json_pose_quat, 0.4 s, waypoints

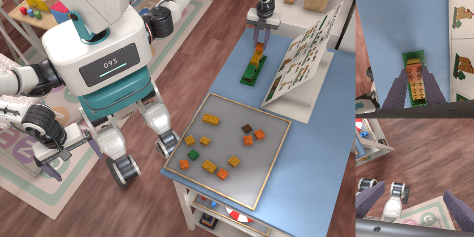R 369 -241 990, 0 0 -100, 0 -100 0, 128. L 176 634 852, 1 0 -100, 83 55 0, 30. Camera 932 -99 1829, -53 20 -82, 50 86 -11
{"right": {"position": [0.369, -0.241, 0.990], "rotation": [0.000, 1.000, 0.000, 0.000], "gripper": 0.128}, "left": {"position": [0.176, 0.634, 0.852], "rotation": [0.002, 0.474, 0.881, 0.002], "gripper": 0.030}}

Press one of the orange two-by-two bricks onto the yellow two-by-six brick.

{"left": {"position": [0.175, 0.633, 0.840], "gripper": 0.020}}
